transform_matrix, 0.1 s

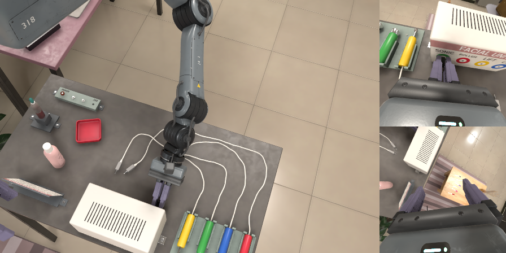R 343 -393 1024, 47 14 -87, 78 -54 33, 94. L 508 -119 764, 28 -76 -59, -94 -34 0, 11. Base. Camera 772 -319 1833, -29 37 -88, 77 64 2
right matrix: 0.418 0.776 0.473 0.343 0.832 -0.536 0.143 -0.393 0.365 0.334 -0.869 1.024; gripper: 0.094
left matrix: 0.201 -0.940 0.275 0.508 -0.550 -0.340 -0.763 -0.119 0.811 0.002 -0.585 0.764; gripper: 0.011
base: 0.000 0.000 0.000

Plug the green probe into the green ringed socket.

right matrix: 0.417 0.775 0.474 0.344 0.833 -0.535 0.141 -0.396 0.363 0.336 -0.869 1.025
left matrix: 0.182 -0.941 0.285 0.513 -0.504 -0.338 -0.795 -0.140 0.844 0.001 -0.536 0.773; gripper: 0.000
